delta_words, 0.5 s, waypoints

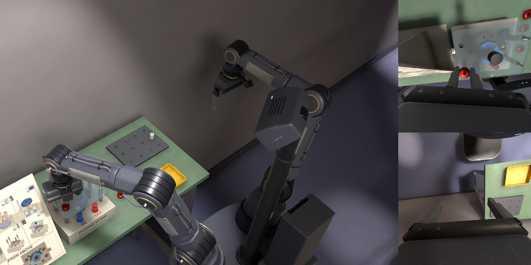R 253 1223 1399, 0 100 0, -74 0 -67, 110. L -261 1333 952, 0 100 1, 84 -1 54, 24. Base. Camera 1479, 9 71 70, 99 -12 0

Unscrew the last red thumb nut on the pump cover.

R near 1 L left 1 near 4 cw 18 open 15 B500500500
